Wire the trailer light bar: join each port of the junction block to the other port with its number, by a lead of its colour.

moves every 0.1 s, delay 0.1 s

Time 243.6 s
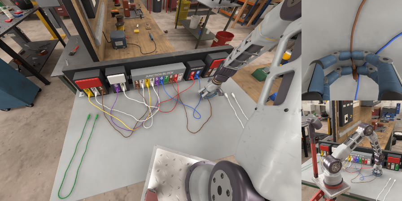C555 R598651369499600502403499476000t518492631i518506631m482516629r482494629e580510320 E516555

R501492500i500471475m500475483
R502484501
R503477501
R505469503
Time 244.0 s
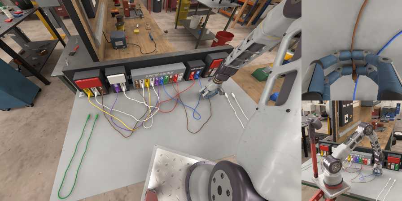C555 R598647369499600502403499476000t518493630i518506631m482516629r482494629e579506317 E516555

R509463505500501500500
R516462513
R525466522500502500500
R532478530
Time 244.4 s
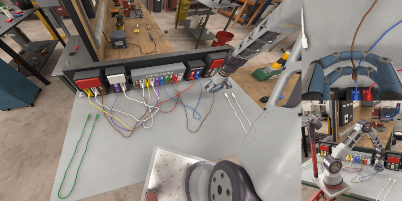C555 R603632372499600502403500477000t518493630i518506631m482516629r482494629e579501312 E516555

R536496536500502500500
R533514534
R524526528
R513529518501501499500
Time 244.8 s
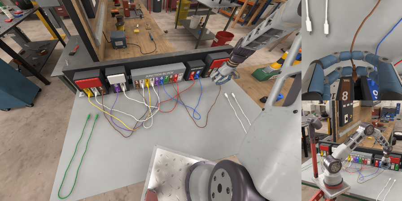C555 R615630384499600502402499479000t518493630i518506631m482516629r482494629e585509317 E516555

R506527511
R502518505
hold
hold
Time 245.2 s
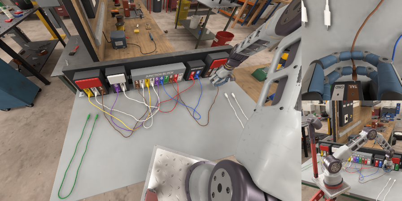C555 R619641390500600502402500480000t518493630i518506631m482516629r482494629e588519323 E516555

hold
R500500500
hold
hold
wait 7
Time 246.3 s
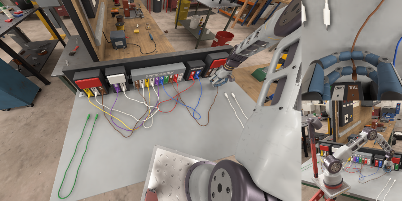C555 R619641390500600503402500480000t518493630i518506631m482516629r482494629e588519323 E516555

hold
hold
hold
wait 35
R500501510
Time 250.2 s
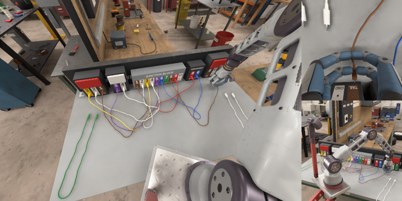C555 R619641390500600503402500480000t518493630i518506631m482516629r482494629e588519323 E516555

R499501520499500500500
R497501526
R497500525499501500500
R497501521
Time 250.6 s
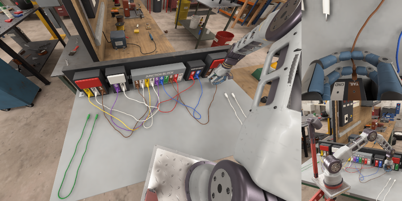C555 R618641398500600501402500480000t518493630i518506631m482516629r482494629e587526327 E516555

R498501516
R498500510t500518486
R499500507
R499500505
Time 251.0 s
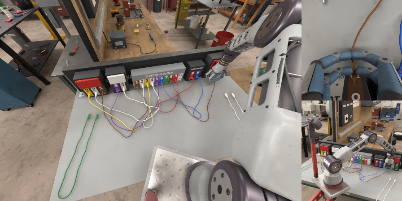C555 R617641404500600501402500481000t518493630i518506631m482516629r482494629e586530329 E516555

R499500506
R499499505
R499500506m500475483
hold
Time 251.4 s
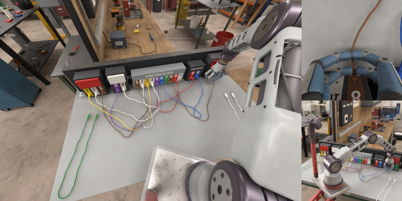C555 R617641405500600501402500481000t518493630i518506631m482516629r482494629e586531330 E516555

hold
hold
hold
hold
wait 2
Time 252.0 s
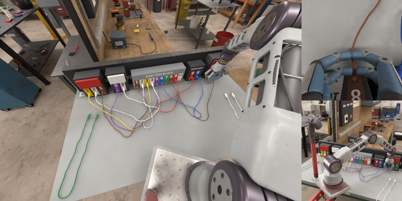C555 R617641406500600501402500481000t518493630i518506631m482516629r482494629e586531330 E516555

R499499504502500500500
R499499506503500500500
R499499508504500501500
R498499510505500501500
R498498511505500500500
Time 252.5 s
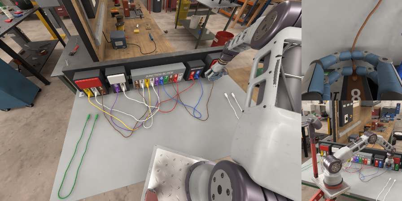C555 R616642407499600505402499481000t518493630i518506631m482516629r482495629e586530330 E516555

R498497511504500500500
R498497511
hold
hold
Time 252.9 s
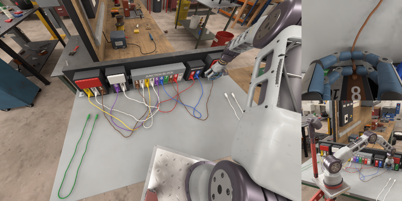C555 R616641408498600509402500480000t518493630i518506631m482516629r482495629e586530330 E516555

R499499504
R499499501
R500500499
R500500498
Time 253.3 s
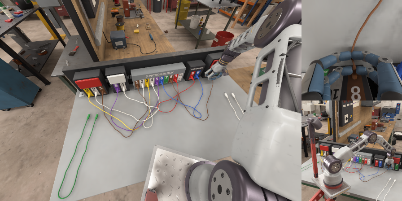C555 R616641408498600509402500480000t518493630i518506631m482516629r482494629e587529329 E516555

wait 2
Rm500475483r500525480
R499500500t500512491i500479484m500481489r500517487
R499499500t500499497i500497495m500493497r500500497
R500498499t500489500i500511499m500502501r500488501
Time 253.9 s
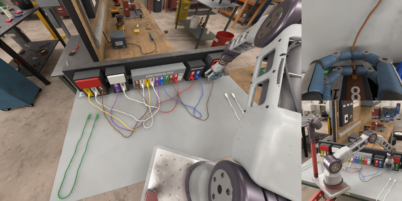C555 R616641408498600509402500481000t518493630i518506631m482516629r482494629e586529329 E516555

R500496499t500488501i500514500m500504502r500486502
R501493498t500489502i500516501m500505502r500487502
R502490496t500496501i500507501r500494501
R503487493i500501500m500501500r500499500
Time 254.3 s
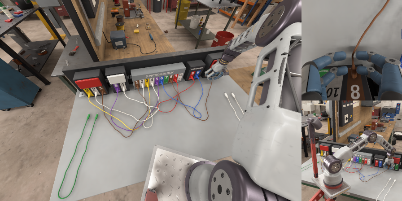C555 R616640407498600509402500481021t518481631i518518630m482519630r482482631e586528328 E516555

R504487489t500501500
R506487486
R510488481499502500500
R513491477498504500500
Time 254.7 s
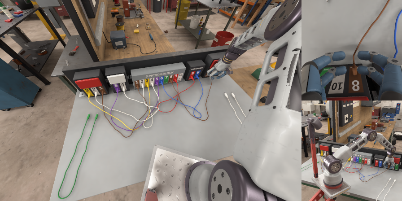C555 R618635403498600509402500480023t518480631i518519630m482520631r482480631e587522325 E516555

R515494473498505500500
R517498471498506500500
R520501467497507500500
R521504465497507500500
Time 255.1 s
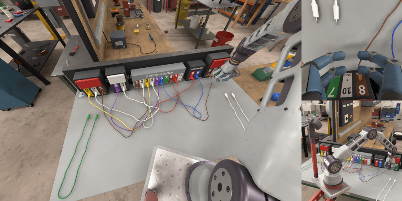C555 R624632393499600507401500487023t518480631i518519630m482520630r482480631e590516320 E516555

R521505466497507500500
R520505468497506500500
R516504475498505500500
R512503481499504500500
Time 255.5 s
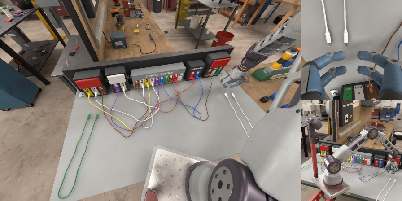C555 R633634377499600503400499497023t518480631i518519630m482520630r482480631e596512313 E516555

R506502490
R502501496499501500500
R500500500
hold
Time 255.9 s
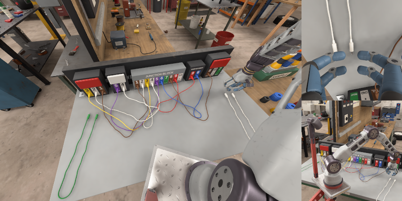C555 R636635374499600502400499500023t518480631i518519630m482520630r482480631e597512312 E516555

hold
R499505492
R499511484500499499500
R499514479
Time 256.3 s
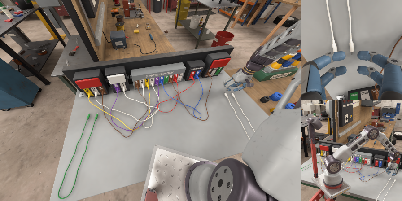C555 R636636372499600502400499500023t518480631i518519630m482520630r482480631e597512312 E516555

R499515479500498500500
R499516482
R499517487500499500500
R499517493
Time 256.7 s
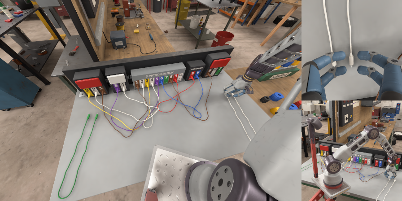C555 R636642365500600502400500498023t518480631i518519630m482520630r482480631e598511311 E516555

R500516497
R500514499
R500512500
R500509500
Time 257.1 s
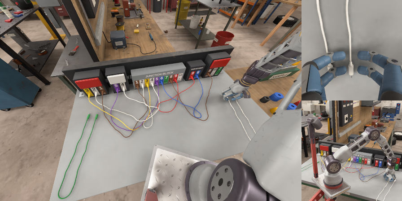C555 R635649363500600502400500498023t518480631i518519630m482520630r482480631e600515312 E516555

R500507500
R500503500
hold
hold
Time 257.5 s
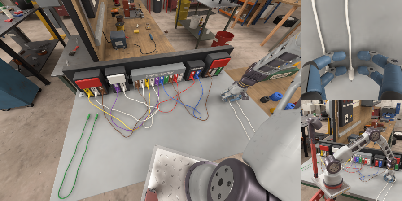C555 R635651363500600502400500498022t518481630i518519630m482520630r482480631e601516313 E516555

Rt500503500i500497500m500497500r500504500
Rt500504500i500495500m500495500r500505500
Rr500505500
Rt500503500i500496500m500495500r500505500
Rt500503500i500496500m500495500r500505500
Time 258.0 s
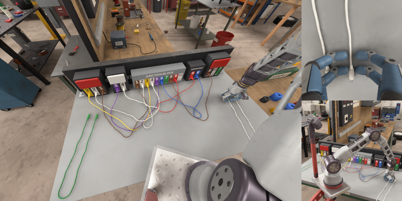C555 R635651363500600502400500498014t518485630i518515630m482515630r482486630e601516313 E516555

Ri500496500m500495500r500505500
Rt500503501i500496501m500501500r500499500
Rt500503501i500496501m500501500r500499500
Rt500504501i500495501
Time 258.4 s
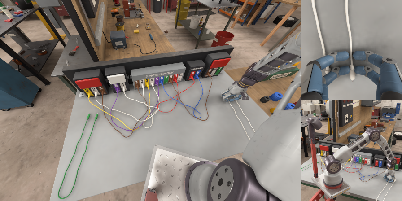C555 R635651363500600502400500498005t518489630i518510631m482514631r482487631e601516313 E516555

Rt500504500i500495500
Rt500504500i500495500
Rt500504500i500495500
Rt500504500i500494500
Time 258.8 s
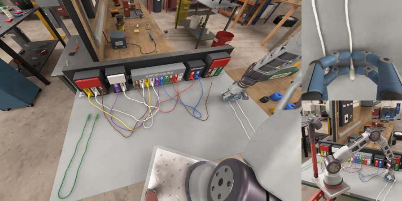C555 R635651363500600502400500498000t518491631i518507631m482514631r482487631e601516313 E516555

Rt500503497i500494496m500494497r500506497
Rt500511492i500483488m500482490r500517490
Rt500517486i500474478m500474482r500526482
R500498500t500519485i500472476m500474480r500527480
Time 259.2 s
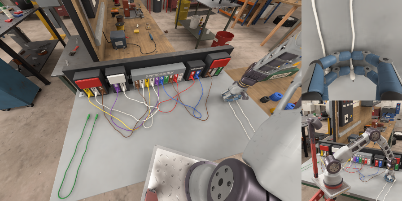C555 R635651363500600502400500498000t518493630i518506630m482511629r482489629e601516313 E516555

R500493500
R500486501i500473477
R500480502
R499475505500498501500
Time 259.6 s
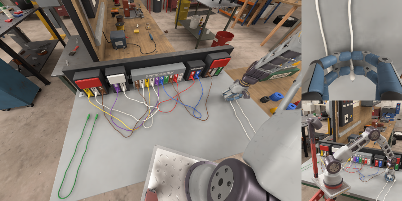C555 R635647363500600502400500498000t518493630i518506630m482511629r482489629e600514312 E516555

R499471510500496503500m500474481
R497473520499495505500
R495478532499494506500
R493487541499494507500
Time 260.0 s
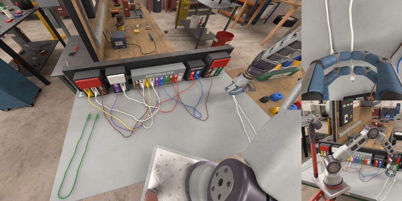C555 R634636369495600501400495493000t518493630i518506630m482511629r482489629e598510310 E516555

R492496545500494507500
R492506544500494507500
R493512537500494506500
R496516527500496504500
